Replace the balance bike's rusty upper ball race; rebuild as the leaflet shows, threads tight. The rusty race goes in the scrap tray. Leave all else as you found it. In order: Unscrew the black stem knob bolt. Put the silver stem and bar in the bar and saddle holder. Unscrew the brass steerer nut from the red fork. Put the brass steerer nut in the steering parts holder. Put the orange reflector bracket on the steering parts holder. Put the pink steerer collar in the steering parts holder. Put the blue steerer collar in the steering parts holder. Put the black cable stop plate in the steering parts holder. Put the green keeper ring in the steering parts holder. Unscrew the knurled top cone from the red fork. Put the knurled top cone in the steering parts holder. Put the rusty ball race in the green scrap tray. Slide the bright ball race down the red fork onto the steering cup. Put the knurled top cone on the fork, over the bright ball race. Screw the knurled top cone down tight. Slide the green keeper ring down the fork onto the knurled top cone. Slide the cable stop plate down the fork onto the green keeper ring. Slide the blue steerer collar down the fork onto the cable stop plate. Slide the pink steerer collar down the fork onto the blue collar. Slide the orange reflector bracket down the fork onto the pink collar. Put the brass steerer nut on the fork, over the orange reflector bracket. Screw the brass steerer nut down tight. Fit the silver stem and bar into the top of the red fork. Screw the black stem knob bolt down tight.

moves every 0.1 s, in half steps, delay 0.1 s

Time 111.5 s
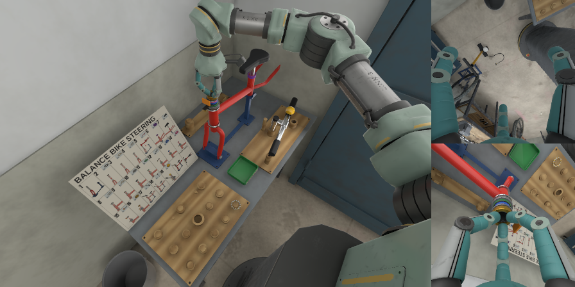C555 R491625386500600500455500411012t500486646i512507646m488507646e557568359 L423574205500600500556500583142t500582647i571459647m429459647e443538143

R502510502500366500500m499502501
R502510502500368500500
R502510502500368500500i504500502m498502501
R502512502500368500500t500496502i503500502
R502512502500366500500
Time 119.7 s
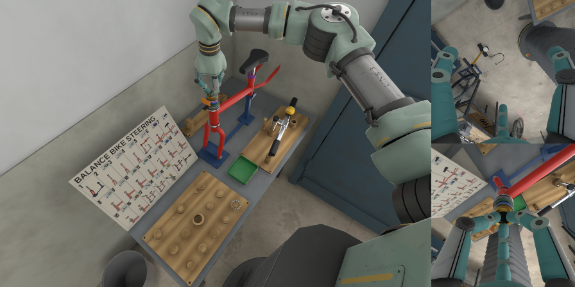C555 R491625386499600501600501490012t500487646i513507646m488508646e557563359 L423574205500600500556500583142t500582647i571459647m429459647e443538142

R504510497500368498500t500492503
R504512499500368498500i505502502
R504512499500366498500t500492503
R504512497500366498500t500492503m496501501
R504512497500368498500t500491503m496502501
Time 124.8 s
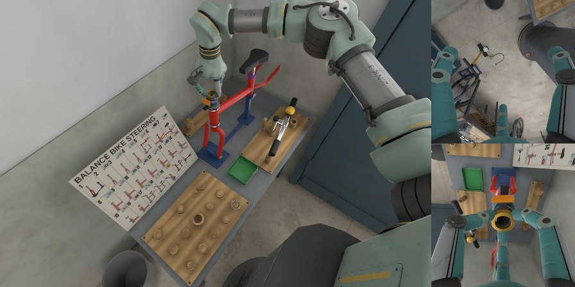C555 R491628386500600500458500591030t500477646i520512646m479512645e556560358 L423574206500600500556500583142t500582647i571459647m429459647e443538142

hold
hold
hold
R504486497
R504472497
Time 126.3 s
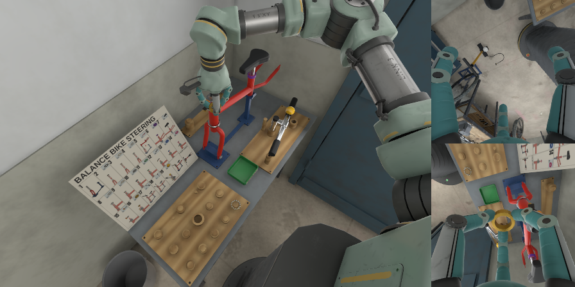C555 R494622362500600501491499600030t500477646i520512646m479512645e565555359 L423574206500600500556500583142t500582647i571459647m429459647e443538142

R514554407498546500500
R513562414500546500500
R511570418500546500500
R512578424500546500500
R510586428498544500500
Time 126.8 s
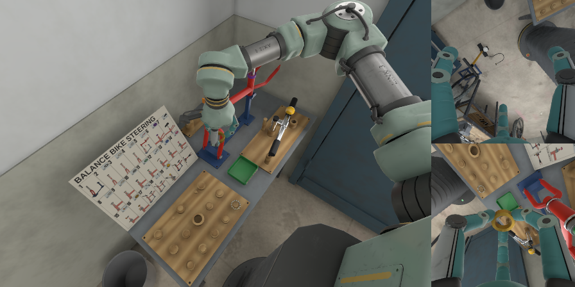C555 R497635343500600501525499597030t500477646i520512646m479512645e564562360 L423574206500600500556500583142t500582647i571459647m429459647e443538142

R511592432498546502500
R510598436498546502500
R510600440500546502500
R510604440500544500500
R510604440500546500500
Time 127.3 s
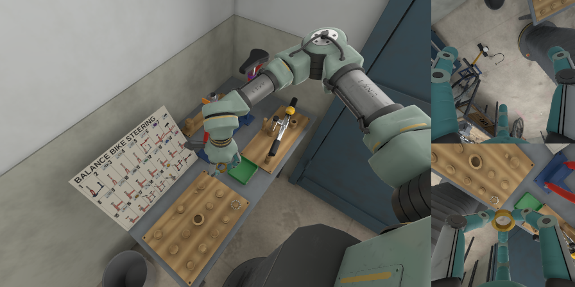C555 R498656329500600500555500583030t500477646i520512646m479512645e559576360 L422574206500600500556500583142t500582647i571459647m429459647e443538142

R510604440500546500500
R510602440500546500500
R510604440500544500500
R510604442500544500500
R508600442500544502500
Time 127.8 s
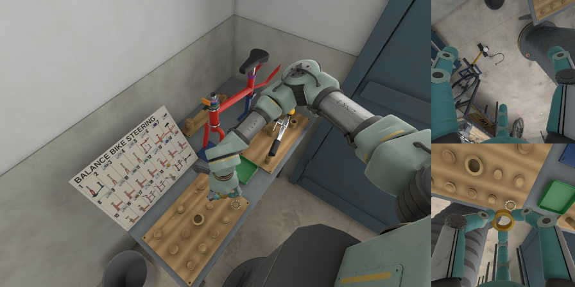C555 R500680316501600500580499560030t500477646i520512646m479512645e553594357 L422574206500600500556500583142t500582647i571459647m429459647e443538142

R507594447500542502500
R506582457500534502500
R506570469500524500500
R506552483
R505538493
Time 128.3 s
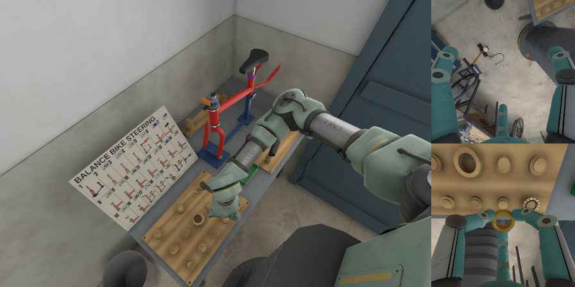C555 R501699306501600500593499538030t500477646i520512646m479512645e549611350 L422574205500600500556500583142t500582647i571459647m429459647e443538142

R504522499
R502508500500500502500
R502500500
hold
hold
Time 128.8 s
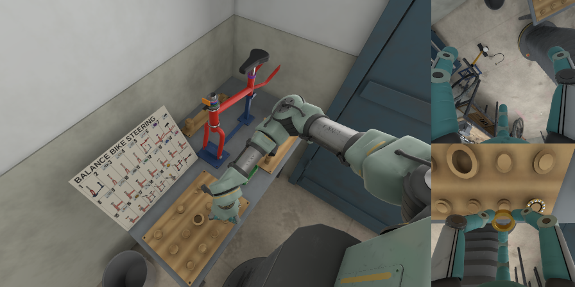C555 R501703306500600500593500537030t500477646i520512646m479512645e550615348 L422574206500600500556500583142t500582647i571459647m429459647e443538142

hold
hold
R502498502
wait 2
R502510502t500522489i473483483
R502524502
R502538502
R502544502498500500500
R504540501
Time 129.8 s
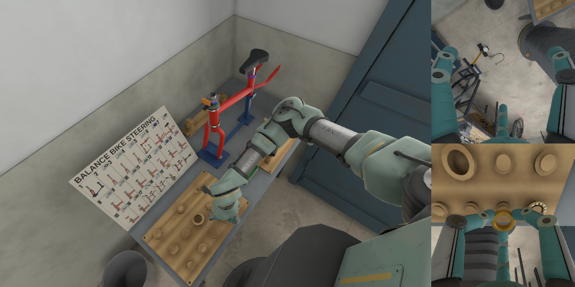C555 R501707306500600500593500537030t500477646i520511646m480512645e550617347 L422574206500600500556500583142t500582647i571459647m429459647e443538142

R502530500
R502520500
R502514500
R502508500
hold
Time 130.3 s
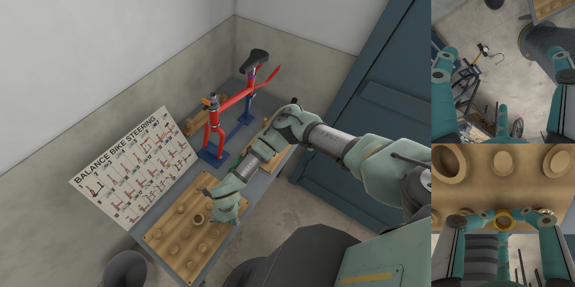C555 R501713307500600499593500537030t500477646i520511646m480512645e550621345 L422574206500600500556500583142t500582647i571459647m429459647e443538142

hold
Ri473484483m526483483
hold
Rt500517493i479488489m520487489
Rt500506498i492495497m508496497
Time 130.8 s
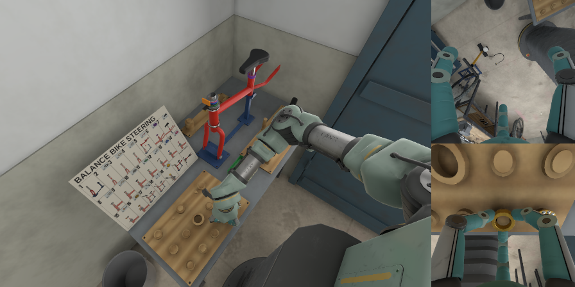C555 R501714306500600499593500537030t500477646i520511646m479511645e550622344 L422574206500600500556500583142t500582647i571459647m429459647e443538142

Rt500499500i501500500m500501500
Rt500498500i502501500m499501500
Rt500497500i503501500m498502500
Rt500497500i502501500m497501500
Ri502501500m498501500
Rt500498500i502502500m498501500
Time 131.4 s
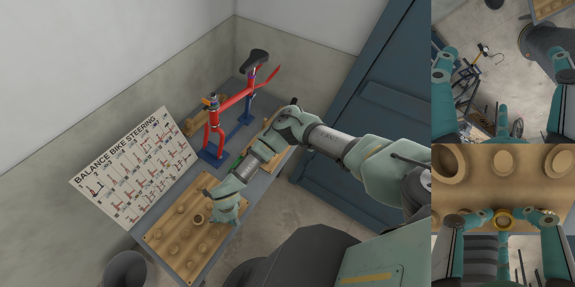C555 R501714306500600499593500537038t500473646i524513646m476514646e550621344 L422574206500600500556500583142t500582647i571459647m429459647e443538142

Rt500498500m498501500
Ri502502500
Rt500498500
R502488500
R502478500
R502460500
R504448499
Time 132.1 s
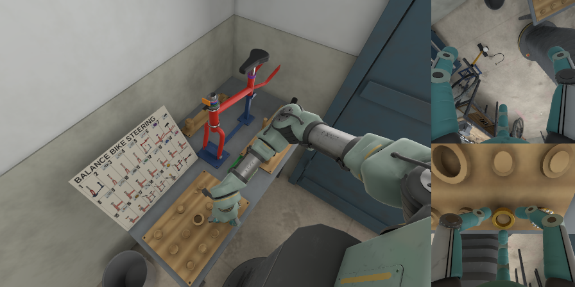C555 R501712306500600499593500537044t500470646i526515646m474515646e550621345 L422574206500600500556500583142t500582647i571459647m429459647e443538142

R502448500
R504458499
R502476500
hold
hold
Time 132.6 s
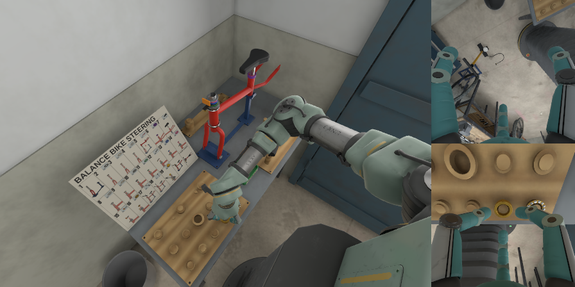C555 R501704306500600500593500536044t500470646i526515646m474515646e550616348 L422574206500600500556500583142t500582647i571459647m429459647e443538142

hold
Rt500497501i502501501m497502501
R502496500t500485504i513507504m487508504
Rt500471504i529517504m471517504
Rt500458501i539522500m461522500
Rt500462497i534519497m466519497
Rt500475496
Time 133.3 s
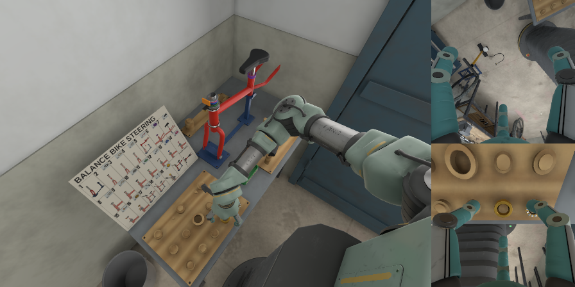C555 R501704306500600499593500537084t500450650i544525651m457525651e550616348 L422574206500600500556500583142t500582647i571459647m429459647e443538142

Ri509505497
hold
hold
hold
R502486502t500512500i493496500m507496500
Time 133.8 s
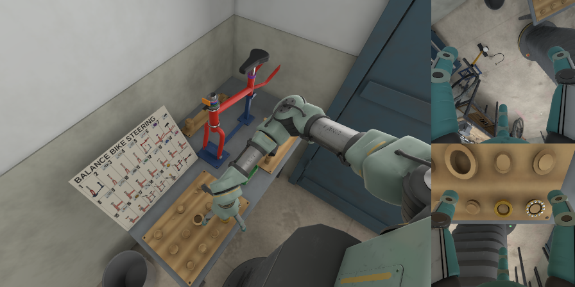C555 R501704306500600499593500537142t500418647i571540647m429540647e550616348 L422574206500600500556500583142t500582647i571459647m429459647e443538142

R501470504i490494500m510495500
R500444514500504500500t500511499i490495499m509495499
R499424524500506500500t500507499i491496499m508495499
R498404543500510500500t500506499i491495499m509495499
R495392553500514500500t500505500i490494500m510494500
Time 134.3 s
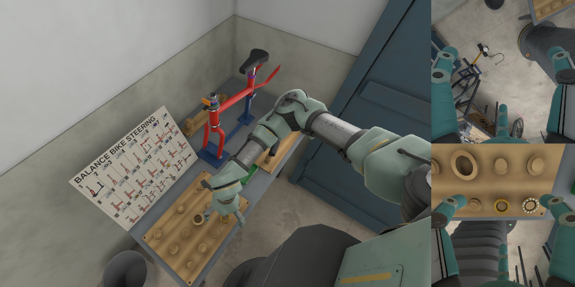C555 R501696308500600500594500535122t500431647i560534647m440534647e551611351 L422574206500600500556500583142t500582647i571459647m429459647e443538142

R494384561500516500500t500505500i489494500m510494500
R494380563500516500500t500507500i489494500m511494500
R497380565500516498500t500508500i489494500m510494500
R494380563500516498500t500508500i489494498m511494499
R494380563500516500500t500508500i490494494m511494495
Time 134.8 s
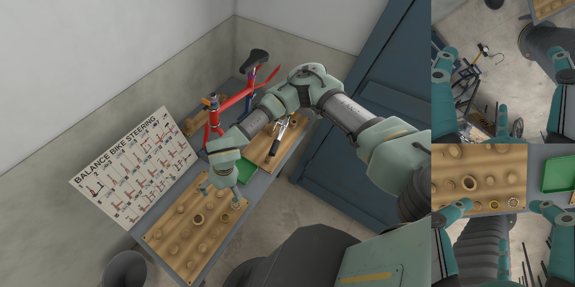C555 R499672321500600500597500524092t500441646i544526646m455526647e557595358 L422574206500600500556500583142t500582647i571459647m429459647e443538142

R494380563500516500500t500508500i490494491m511494492
R495382565500516500500t500509500i490494488m511494487
R495382565500516500500t500511496i496497494m504498494
R493386570500516500500t500512493i496498495m503498495
R492388574500516500500t500512490i499499498m501499498
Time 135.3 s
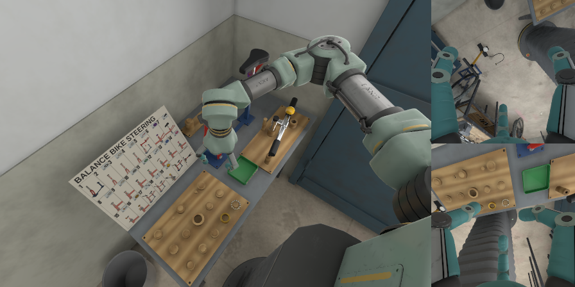C555 R498649334500600499599500514062t500452646i530517636m470517637e563579361 L422574206500600500556500583142t500582647i571459647m429459647e443538142

R493396582502516498500t500508492m502499497
R492402592502518498500t500504495
R490416602502518500500t500502497
R489430611500518500500t500502498i499500499m501499499
R488452621500516500500t500503500i494497497m506497497
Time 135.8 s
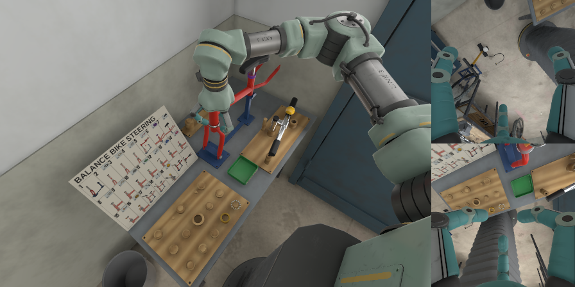C555 R495625354500600500600500500049t500467635i528516633m473516633e566567361 L422574206500600500556500583142t500582647i571459647m429459647e443538142

R489470625500516500500t500499501i500501500m499500500
R488484621502514500500t500500499i499499500m501500500
R488494609502514500500i503501502m497502502
R493510580502510500500i502501501m498501501
R497526551t500500499
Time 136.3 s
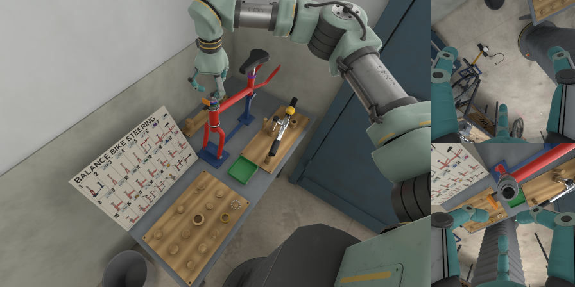C555 R492618380500600499599500488046t500468634i526515632m474515632e560562359 L423574206500600500556500583142t500582647i571459647m429459647e443538142

R501534524
R501534508502502502500
R502522500
hold
hold
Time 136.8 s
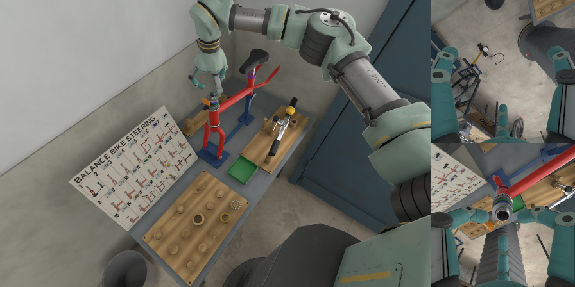C555 R491624387500600499599500485048t500468633i528516633m473516633e557566359 L423574206500600500556500583142t500582647i571459647m429459647e443538142

hold
R502498498
hold
hold
R503498496
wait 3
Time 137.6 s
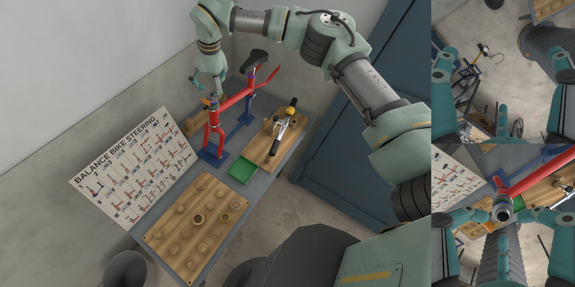C555 R491625387500600500599500485048t500468633i528516633m473516633e557566359 L423574206500600500556500583142t500582647i571459647m429459647e443538142

R502504498500496500500
R502512498500492500500
R502526498500488500500
R502534498500486500500
R504534497500488500500
R504526497500490500500
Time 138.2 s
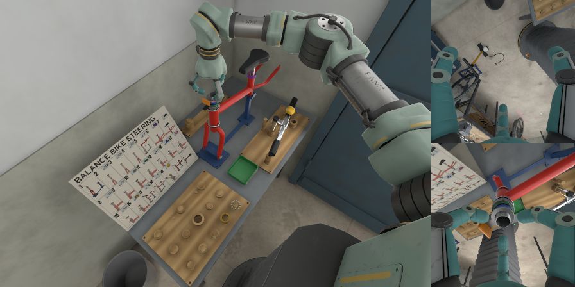C555 R491629386500600500600500491048t500468633i528516633m473516633e557568359 L423574206500600500556500583142t500582647i571459647m429459647e443538142

R502518498
R502514498
hold
hold
hold
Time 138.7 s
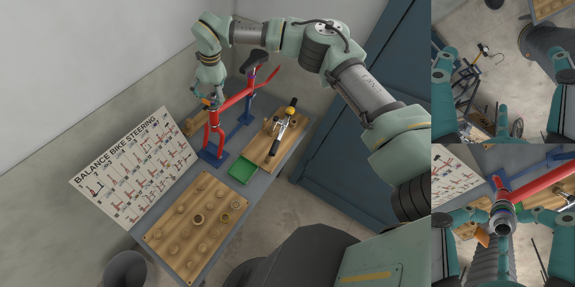C555 R491634386500600499600500495048t500468633i528516633m473516633e557571360 L423574206500600500556500583142t500582647i571459647m429459647e443538142

Rt500504500i497498500m504498500
Rt500512500i490494500m510494500
Rt500511500i490494500m510494500
Rt500506500i495497500m504497500
Rt500501499i498499498m502498498
Rt500502497i495498496m505497496
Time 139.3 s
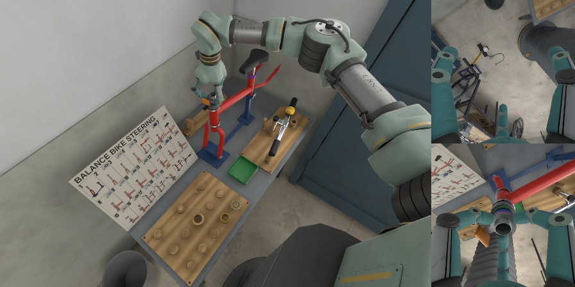C555 R491633386500600500600500495034t500476634i522512634m478513634e557571360 L423574206500600500556500583142t500582647i571459647m429459647e443538142

hold
hold
hold
R502488498i496499499
R502476498
R502464498i496499498
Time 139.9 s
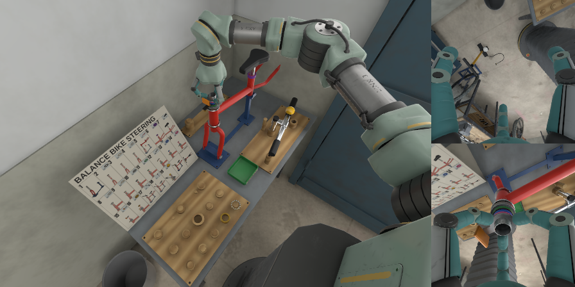C555 R491634386500600499600500495034t500475632i521512632m478512632e557571360 L423574206500600500556500583142t500582647i571459647m429459647e443538142

R504456497
R503446496
R501436494
R498438482
R492448469
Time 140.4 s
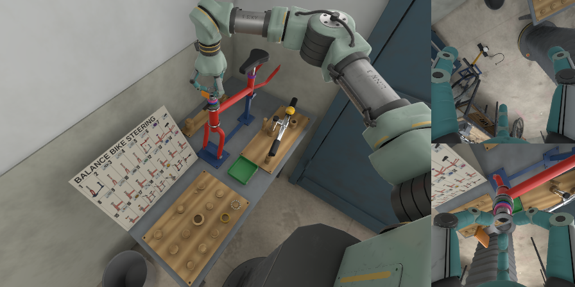C555 R491624386500600499600500495034t500475632i522512632m478512632e557565359 L423574206500600500556500583142t500582647i571459647m429459647e443538142

R484470440500502500500
R475492417
R468516395500504500500
R465534388500504500500
R467554389500504500500
